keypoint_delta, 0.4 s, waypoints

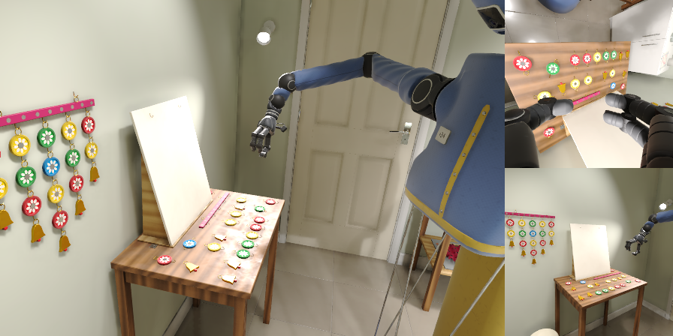R 53 450 1395, -28 82 -51, -33 -57 -75, 47, tips 0 -35 159, 15 34 160, -15 34 160. Base. Camera 720, 2 35 94, 100 -6 0

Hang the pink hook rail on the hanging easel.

R469595489487503516500503501t500500500i500500500m500500500 B500500500
